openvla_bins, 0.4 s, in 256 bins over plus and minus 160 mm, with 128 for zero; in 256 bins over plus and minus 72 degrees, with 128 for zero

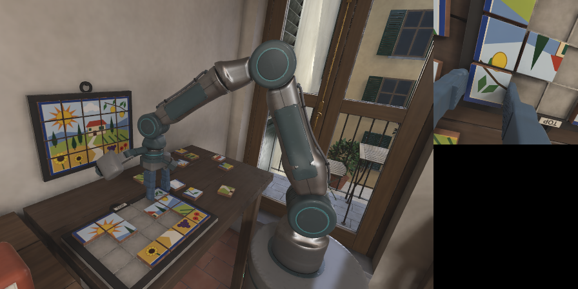R -222 173 744, -13 94 31, -54 20 -82, 54. Base. Camera 1332, 10 -93 -35

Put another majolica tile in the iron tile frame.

128 130 129 128 128 128 183 128 128 128
